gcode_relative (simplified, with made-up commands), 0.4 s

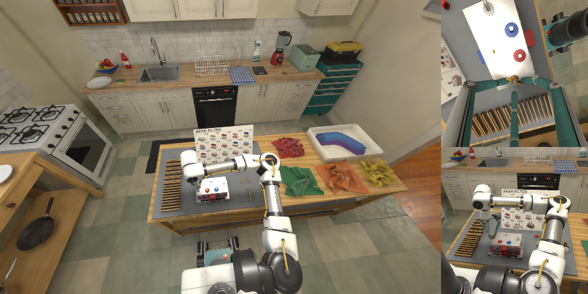R 464 92 139, 0 1 -100, -65 76 0, 32, tips 0 -22 199, 21 11 200, -18 10 199. Base. Camera 85 -11 1007, 60 -7 -80, -11 -99 0

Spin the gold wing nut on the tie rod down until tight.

G91 G1 X4.7 Y-4.7 Z0.3 A-0.1 B0.5 C-37.6 S30.8
M100 (index) -2.2 -0.9 -0.4
